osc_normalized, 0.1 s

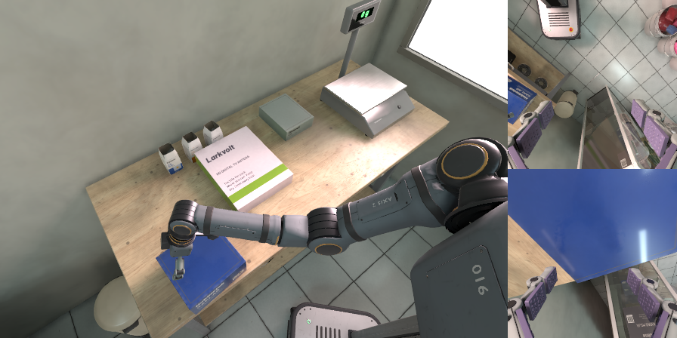R 660 -119 130, 29 17 -94, -40 92 5, 98. L 404 338 433, 0 0 -100, 0 100 0, 106. Camera 398 82 922, 9 -57 -82, -99 -15 0

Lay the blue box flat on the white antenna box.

[-0.090, -0.022, -0.018, -0.018, -0.007, -0.008, -0.85, -0.002, -0.002, 0.001, 0.000, 0.000, 0.000, -1.00]
